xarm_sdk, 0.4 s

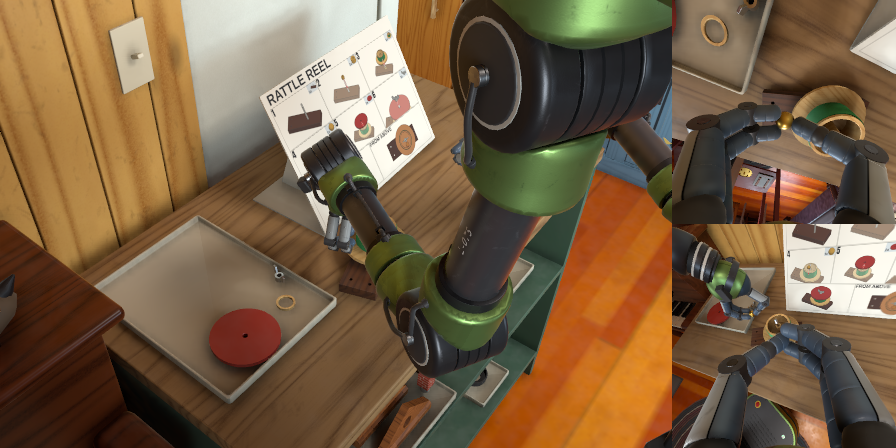R 509 -55 236, 52 64 -57, 70 -70 -13, 0, tips 0 -3 145, 12 5 147, -12 5 146. L 542 147 93, -1 0 -100, 69 -72 -1, 10, tips 0 16 129, 12 -11 131, -12 -9 130. Base. Camera -257 569 941, 67 -33 -67, -44 -90 0
right.set_servo_cartesian([508.9, -54.6, 236.5, -166.9, -54.4, 34.5])
right.set_gripper_position(0)
right.move_thumb(0.0, -3.1, 144.5)
right.move_index(11.5, 5.1, 146.5)
right.move_middle(-11.5, 5.2, 146.4)
left.set_servo_cartesian([542.0, 147.3, 93.2, -179.5, 0.2, 43.7])
left.set_gripper_position(65)
left.move_thumb(0.0, 16.3, 128.8)
left.move_index(11.5, -11.5, 130.7)
left.move_middle(-11.5, -9.4, 130.3)
base.move(0.0, 0.0, 0.0)

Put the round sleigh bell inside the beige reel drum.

right.set_servo_cartesian([508.7, -54.9, 236.6, -167.0, -54.4, 34.6])
right.move_thumb(0.0, -2.0, 143.9)
right.move_index(11.5, 3.3, 146.1)
right.move_middle(-11.5, 3.3, 146.0)
left.set_servo_cartesian([552.0, 62.0, 116.1, -179.7, 0.4, 48.1])
left.set_gripper_position(0)
left.move_thumb(0.0, 14.1, 128.0)
left.move_index(11.5, -7.5, 128.1)
left.move_middle(-11.5, -9.0, 130.1)
base.move(0.1, 0.1, 0.0)
